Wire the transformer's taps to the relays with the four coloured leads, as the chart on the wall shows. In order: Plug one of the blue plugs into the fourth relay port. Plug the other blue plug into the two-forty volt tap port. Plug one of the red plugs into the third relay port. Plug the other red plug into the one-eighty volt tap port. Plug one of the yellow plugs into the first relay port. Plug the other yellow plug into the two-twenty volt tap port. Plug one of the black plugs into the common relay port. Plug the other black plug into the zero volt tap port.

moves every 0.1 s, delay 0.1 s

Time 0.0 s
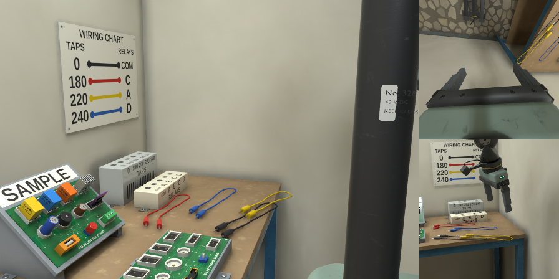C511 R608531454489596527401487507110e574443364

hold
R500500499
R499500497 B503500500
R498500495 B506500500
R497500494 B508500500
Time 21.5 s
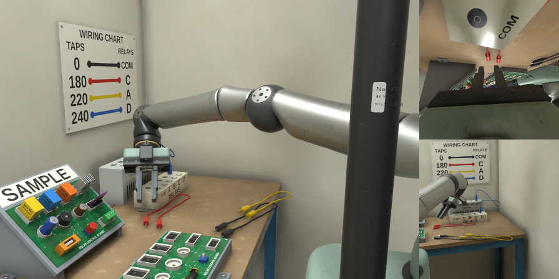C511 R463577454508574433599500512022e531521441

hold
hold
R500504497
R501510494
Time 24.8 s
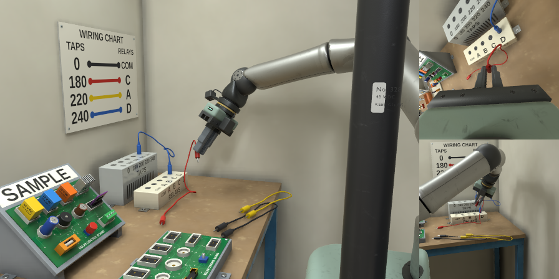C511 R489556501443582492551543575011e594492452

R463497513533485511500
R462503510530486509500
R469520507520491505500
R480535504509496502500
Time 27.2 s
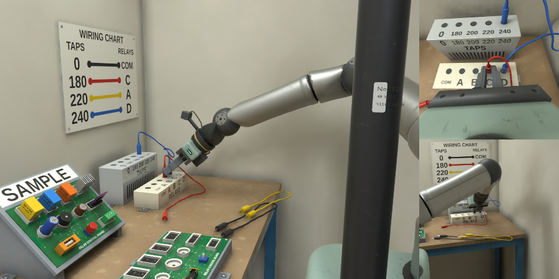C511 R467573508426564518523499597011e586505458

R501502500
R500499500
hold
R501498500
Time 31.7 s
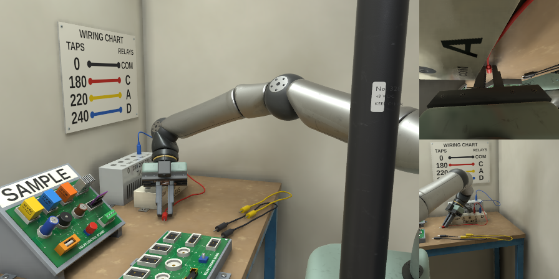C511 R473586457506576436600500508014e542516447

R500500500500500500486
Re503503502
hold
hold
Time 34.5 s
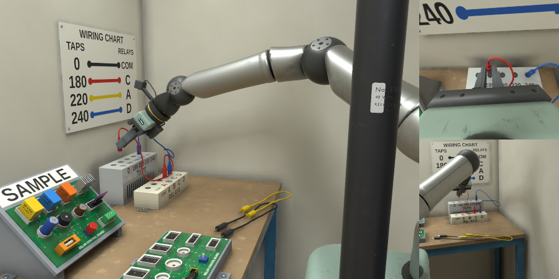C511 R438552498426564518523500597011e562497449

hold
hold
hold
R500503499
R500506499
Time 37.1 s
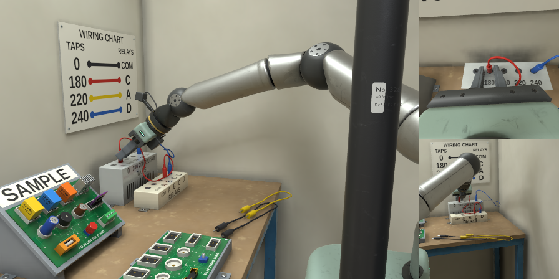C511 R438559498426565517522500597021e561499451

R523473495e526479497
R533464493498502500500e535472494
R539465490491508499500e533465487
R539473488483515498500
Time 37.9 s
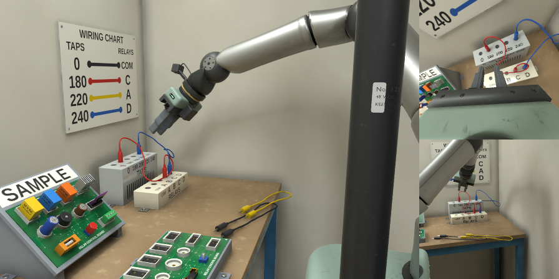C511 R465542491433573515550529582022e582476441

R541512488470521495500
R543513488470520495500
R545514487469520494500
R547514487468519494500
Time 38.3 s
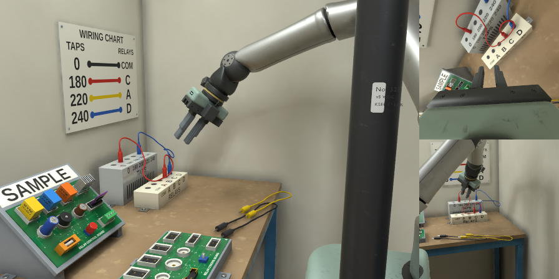C511 R483547485441581501574553542022e590472438

R547514487469519493500e523503501
R549514487469519492500
R549515487469519490500
R548517487470519489500
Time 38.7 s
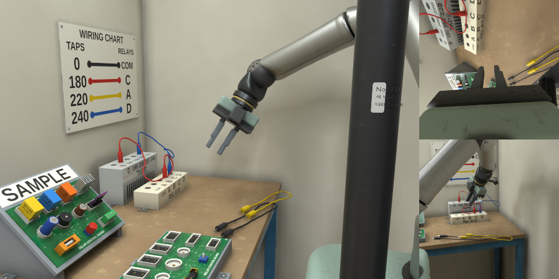C511 R504552480447582479584553491022e600472437

R543522488471519488500
R536529489472519487500
R522539491474519486500
R509544493478516487500
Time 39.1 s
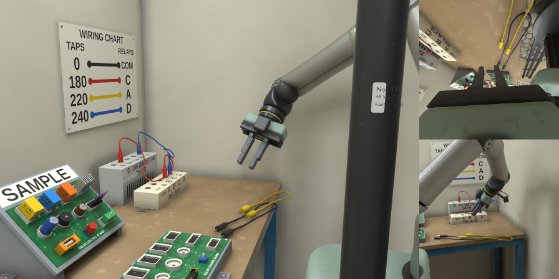C511 R523562475452577458582523448022e604475439

R501537496487510492500e494523518
R499524498496504497500e499515511
R500511499
hold
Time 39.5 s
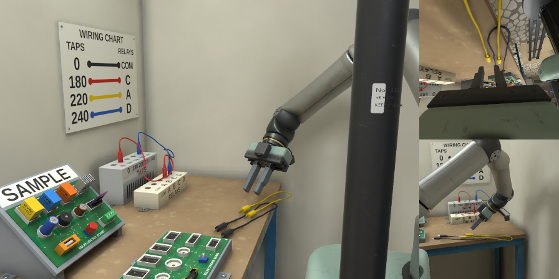C511 R525578472454573450574500433022e602484446

R500500500500500500500
hold
R499501500500499500500
R495505497500495500500
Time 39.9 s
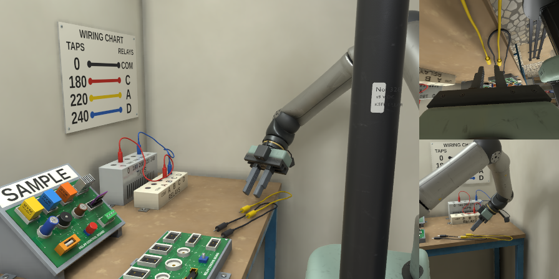C511 R525579472454573450574500433022e602484447

R491509494500491500500
R491512494
R494513496500498500500
R496511498
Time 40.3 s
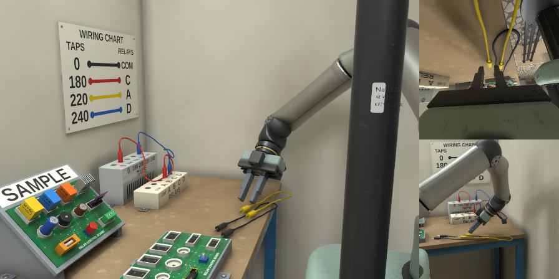C511 R522583470458573446579500439022e599487449

R497508500
R499505501
R499503501500500499491
R501502499
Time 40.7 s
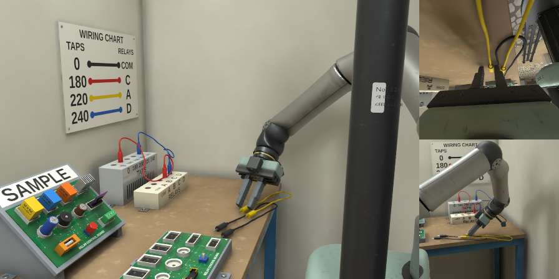C511 R521586470459573446580500439023e597490451

R502501498500500500479
hold
hold
hold
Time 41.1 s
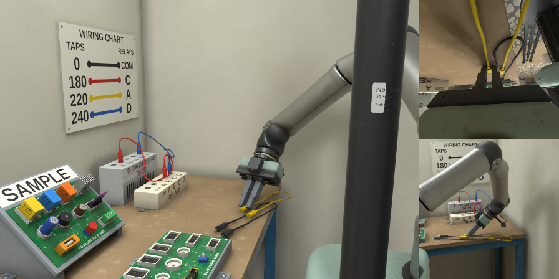C511 R521586469459573445580500439011e597490451

hold
hold
hold
hold
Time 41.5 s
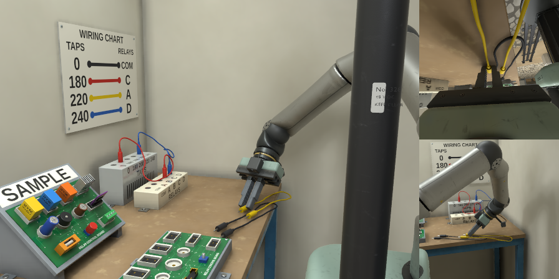C511 R521586469459573445580500440011e597490451

hold
hold
hold
hold
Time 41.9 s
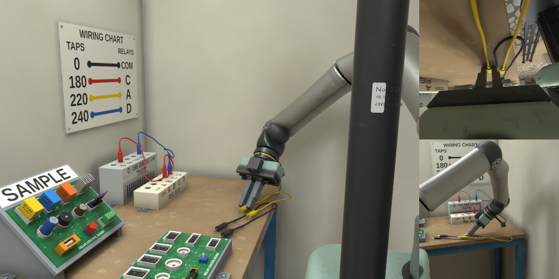C511 R521586469459573445580500440011e597489451

R500492500
R499483501501500501500
R493472504507496505500
R487465507513492509500
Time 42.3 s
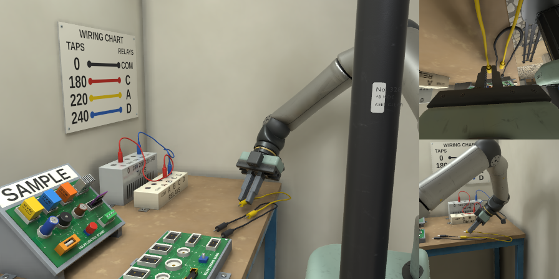C511 R521581470458574447580502440011e598487449

R481467510520488513500
R476474512525485515500
R471480514527484514500e503492494
R468484516528484513500
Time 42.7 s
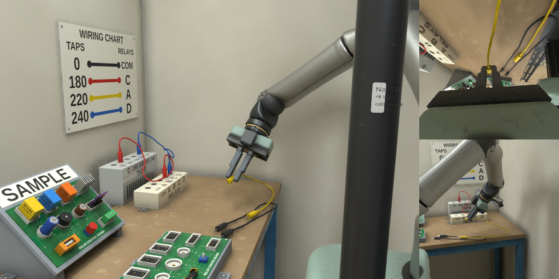C511 R511568475452579463586535464011e599479443

R467487516529483512500
R466488515529482510500
R466488514529482508500
R467488513529482507500
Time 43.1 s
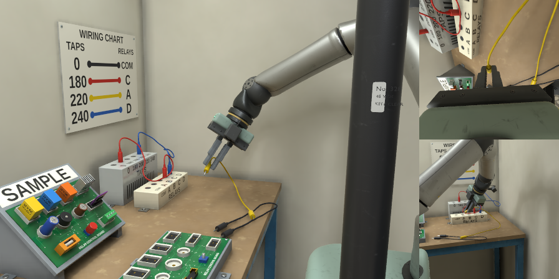C511 R497562481445582485582556508011e597478443

R467488512530481506500
R468490511529481505500
R470491509528480504500
R471492508528479503500
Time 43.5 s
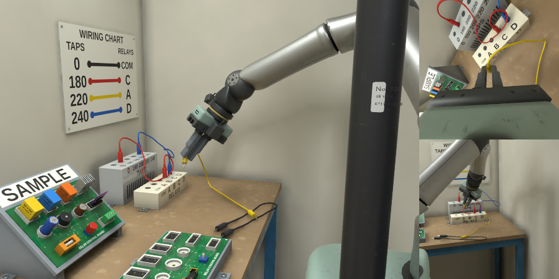C511 R482557486439579504567549556011e591477442

R473494507528478502500
R474496506527478502500
R473499506527478502500
R473506505525479502500
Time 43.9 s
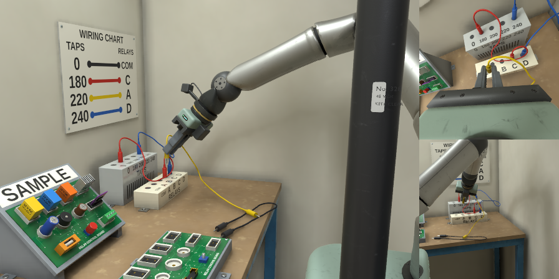C511 R470555489433573515540519590011e586479444

R480521503516486502500
R488533503506494501500
R494529501
R499518500
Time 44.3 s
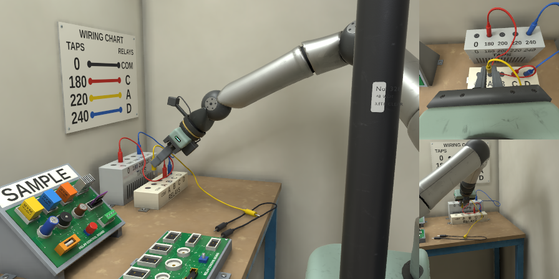C511 R462565491429568516523501597011e581487449

R501508499
R500503500500500500500
hold
hold
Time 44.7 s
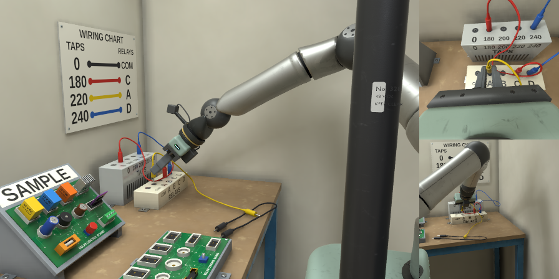C511 R462568491429568516523500597011e579489450

hold
hold
hold
hold
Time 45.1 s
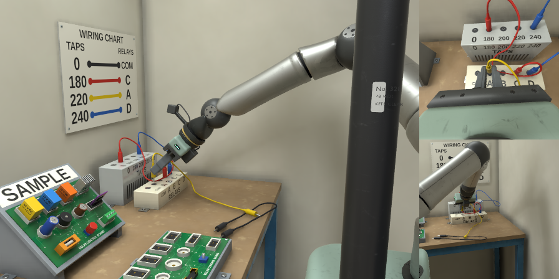C511 R462568491429568516523500597011e579489450

R500501501
R501503501
R501505500
R500506500
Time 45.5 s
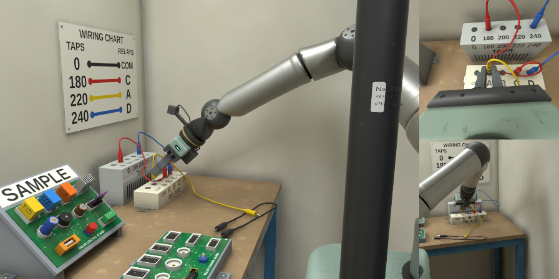C511 R462569491429568516523501597011e579490450

R500507500
R501509500
R502511500
R502513500
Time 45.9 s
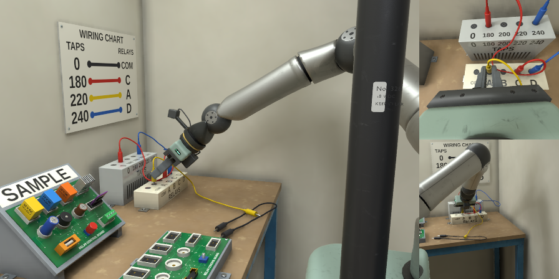C511 R462572491428568516523501597011e579491451

R501514500
R501516500
R501513500
R502512500
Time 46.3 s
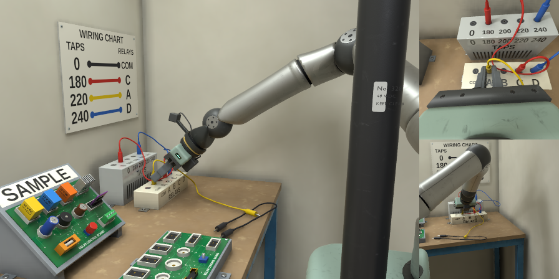C511 R462573491427566517523500597011e579492451

R502508500
R502504500
R501501500
R501498500
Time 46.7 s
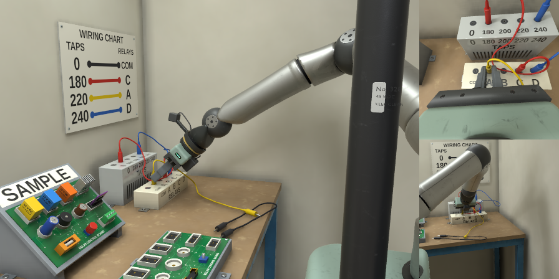C511 R462573491428567516523500597011e579492451

hold
hold
R501499501501500500510
R502499500501500500508
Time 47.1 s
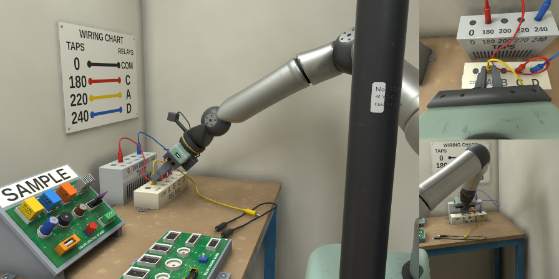C511 R462573491429568516523500597014e578491451

R506494498
R512485497
R523471495e528484493
R530462492498501499500
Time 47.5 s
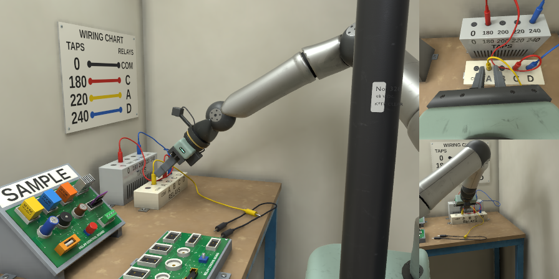C511 R466568490429568517523500597019e581488450

R532464491488508496500
R530473489478514492503
R530488487471515489500
R531501486468513488500
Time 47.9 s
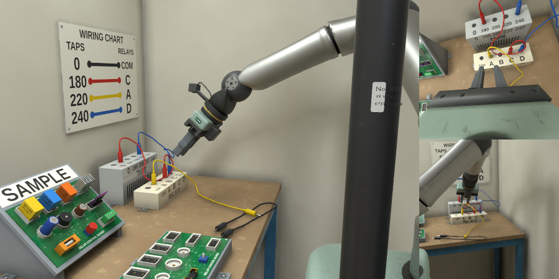C511 R480554486437577510537518591022e593478443

R530510485467510487500
R530514484466507485500
R532517483467503482500
R535518483469498479500
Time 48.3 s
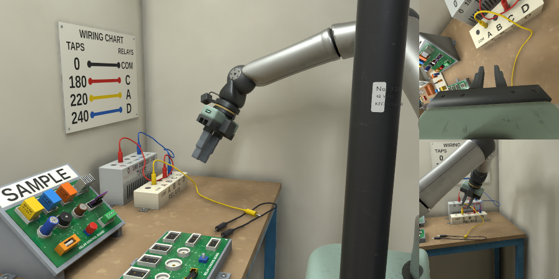C511 R494559479455586477557548567022e595482446

R536519482475494475500e477525515
R536520482481491471500e469521511
R534519484490488467500e461513505
R530519487498485466500
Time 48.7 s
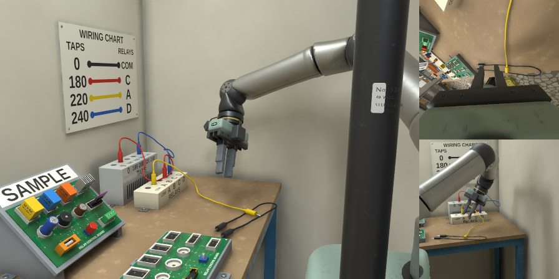C511 R510567472493584446570543558022e586491452

R524519488504484467500
R519519491508485470500
R513518493507490479500
R509517494504495489500
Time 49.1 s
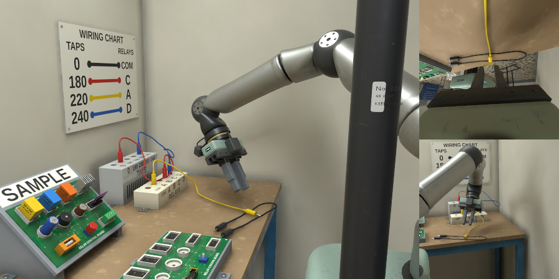C511 R520575467542579456567506574022e568493450

R506511497
R501504499500499499500
hold
R500500500
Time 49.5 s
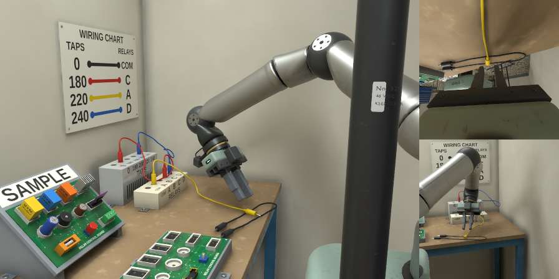C511 R522579466548577458565500576022e564494449

hold
R502503498500502500500
R503508495500504500500
R505513493500506500500
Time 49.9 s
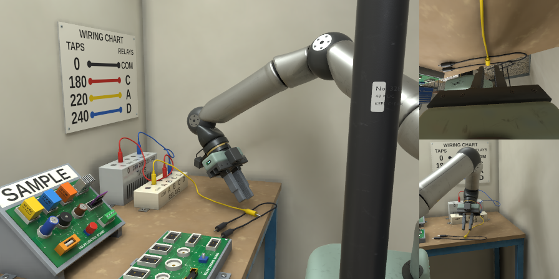C511 R523580465547577458567500575022e564494449

R505515493500506500500
R503513496
R501510498500501500492
hold
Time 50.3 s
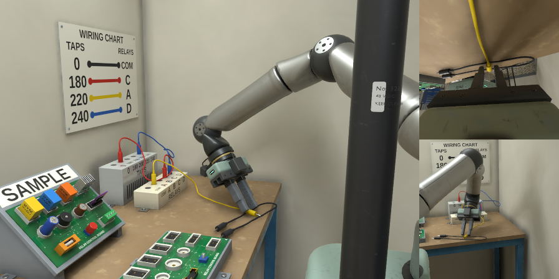C511 R524586463545577455571500570022e566495450

hold
R500500500
R501500500500500500486
hold
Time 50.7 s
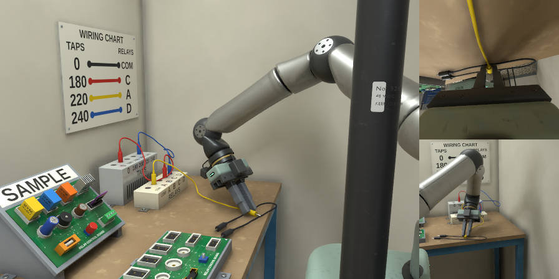C511 R524586463545577455571500570012e566496451

R500500500
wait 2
R500493500
R500483500500500501500e506492497
R500467500499502504500e514484495
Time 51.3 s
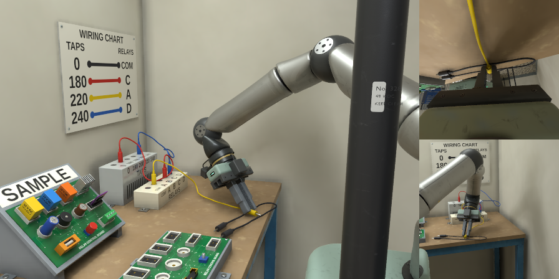C511 R524585463545577454571500570011e566495450

R499455503496505508500
R491450510493510516500
R481453518492514524500
R469464528495514528500
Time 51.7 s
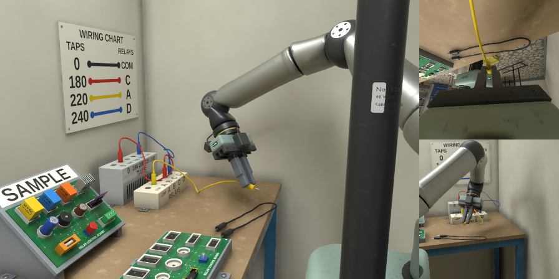C511 R523567465530580447576514564011e575488448

R457476536499513529500
R450483539505512528500e505518511
R449485539510510527500
R448486539516507525500
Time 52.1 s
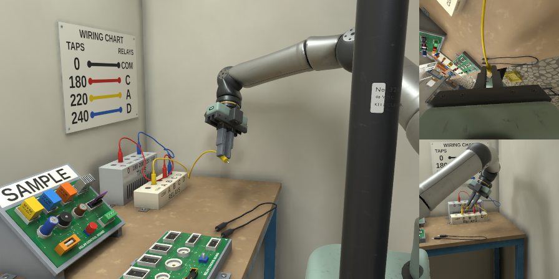C511 R505555479484582445573547549011e581492451

R447486538521504523500
R447485536525501521500
R447485535529498519500
R449486531531495517500
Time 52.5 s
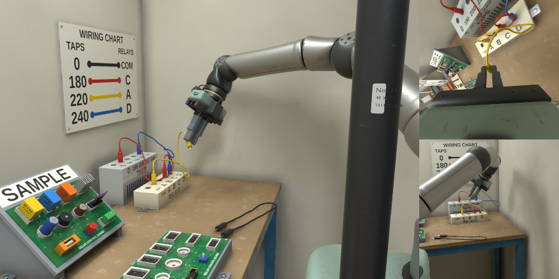C511 R483548495452583470558555561011e577494452

R453487528532493515500
R456489525533491513500
R457492522532489512500
R455498520530488510500e482519505
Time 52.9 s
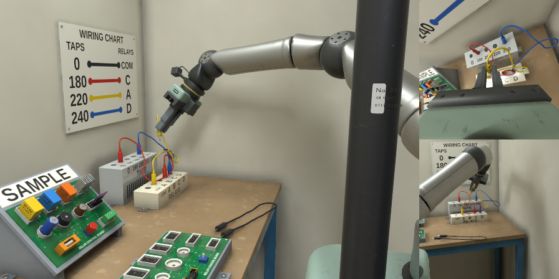C511 R462542508435576502539531587011e571494451

R455507518526490508500
R467522511516494505500
R484533505
R494530502
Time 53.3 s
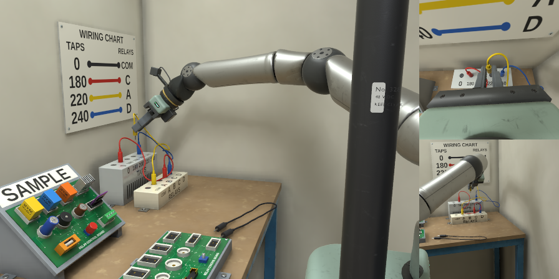C511 R444545515425564517523501597011e562503453

R498519500
R500508499
hold
R500501500
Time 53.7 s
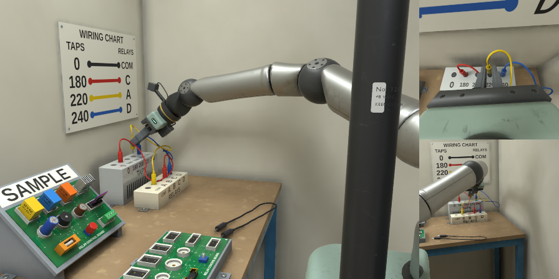C511 R443554515425564517523500597011e561507454

hold
hold
R500503500
R500505500
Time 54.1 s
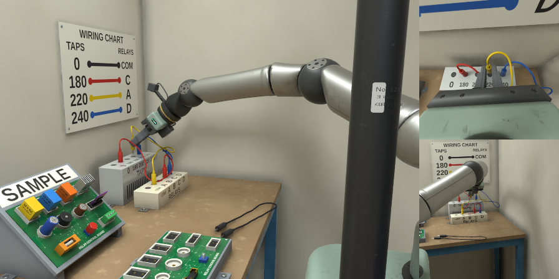C511 R443554515425564517523500597011e561507454

R500506501
R501506501
R501507500
R501510500
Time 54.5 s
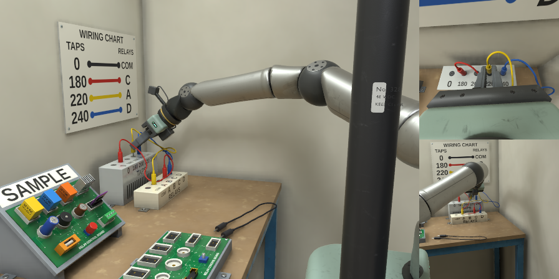C511 R443556515425564517523501597011e561509454

R500512500
R501513500
R501515500
R501517500
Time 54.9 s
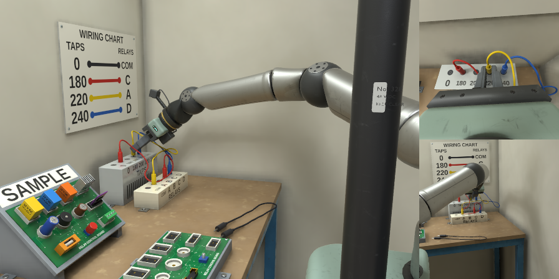C511 R443558515424562518523500597011e562509455

R500514500
R501513500
R500510500
R500506500
R500502500
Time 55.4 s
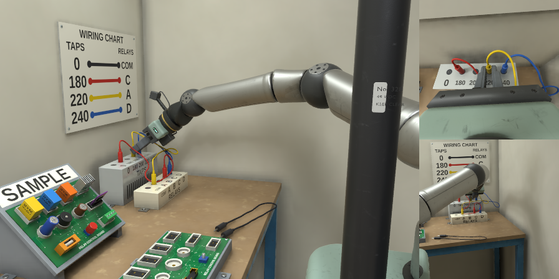C511 R443559515424562518523500597011e562510455

R500499500500500498500
hold
hold
R501499500500500500510
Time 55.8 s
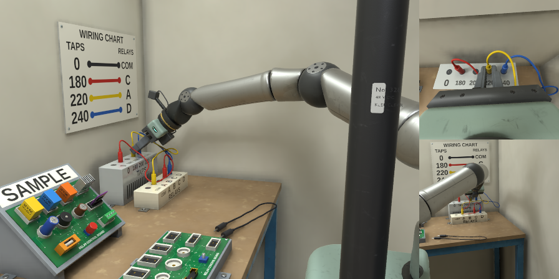C511 R443559515425564518523500597011e561509455

R502499500500500500508
R506494499
R512486497
R522473494
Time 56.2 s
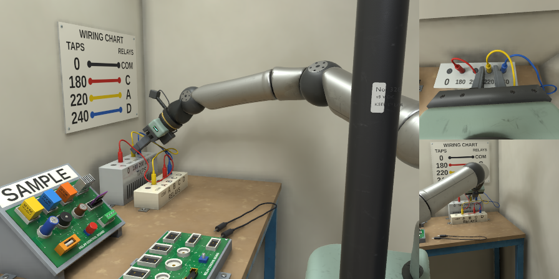C511 R444558515425564518523500597019e563508455

R532465492498501500500
R537465486491506499500
R537472480484512498503e530462486
R532487473477517496500
